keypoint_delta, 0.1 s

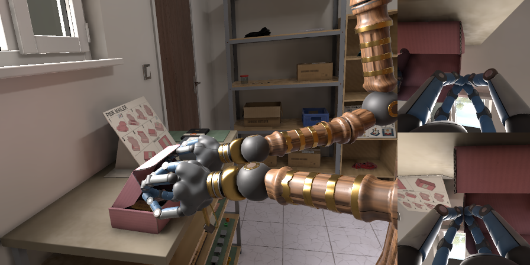R -115 334 939, -91 20 38, -40 -69 -60, 3, tips 0 -11 177, 11 1 177, 1 12 177, -10 0 178. L -155 325 706, -90 19 38, -15 70 -70, 6, tips 0 13 172, 8 0 170, 1 -13 172, -8 0 171. Base. Camera 454, -2 25 97, 100 8 0

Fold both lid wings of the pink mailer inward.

R499502502499498498502504503t501523484i470495477m492466474r534502473 L504477481504535485508501520t500520505i523500507m498481505r477500506 B500500500
